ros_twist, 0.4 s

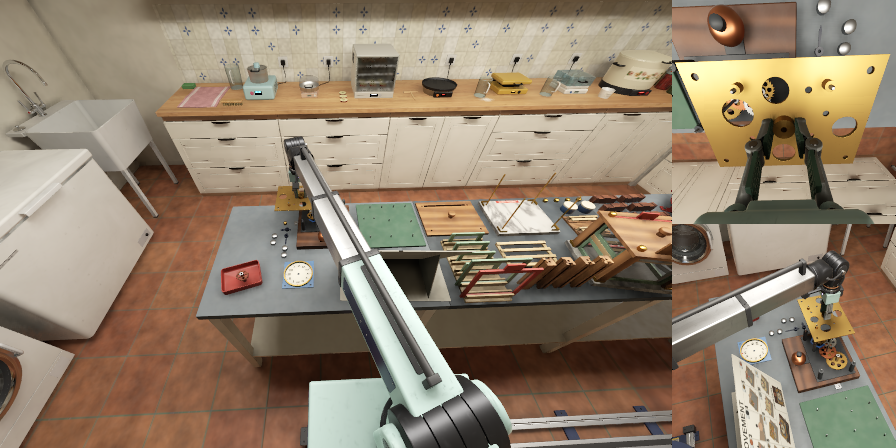R 873 283 180, 0 0 -100, -1 100 0, 28. Base. Head -2 48. Camera 35 167 900, 67 -3 -74, -4 -100 0

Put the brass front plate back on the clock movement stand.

twist: {linear: {x: -0.013, y: -0.177, z: -0.037}, angular: {x: 0.00, y: 0.00, z: 0.00}}
gripper: {position: 0.000}
cmd_vel: {linear: {x: 0.000, y: 0.000}, angular: {z: 0.000}}
head: {pan: 0.00, tilt: 0.00}
